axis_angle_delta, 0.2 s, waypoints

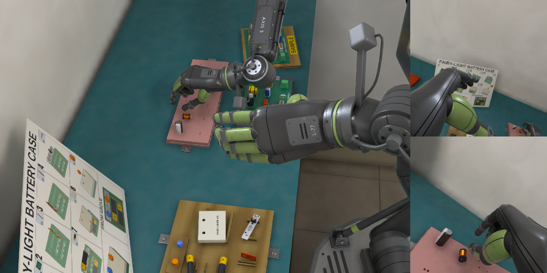R 589 -202 57, 52 -13 -84, 82 -22 54, 6, tips 15 33 124, 15 64 126, 7 43 74, -10 40 66, -21 40 59. L 464 283 464, 22 -81 -55, -96 -27 1, 96, tips 15 12 123, 21 -106 124, 4 -106 125, -13 -107 122, -28 -104 102. Base. Camera 552 880 1022, -1 -71 -71, -100 7 -5

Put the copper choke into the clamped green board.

right position: 0.1 0.0 -0.1; gripper: 0.8; thumb: -0.1 -0.3 0.0; index: 0.0 0.0 0.0; middle: -0.1 0.0 -0.1; ring: 0.0 0.1 -0.1; little: 0.0 0.0 0.0
left position: 0.1 0.0 -0.1; rotation: 0.46 0.88 -0.15 0.1
base: 0.1 0.0 0.0
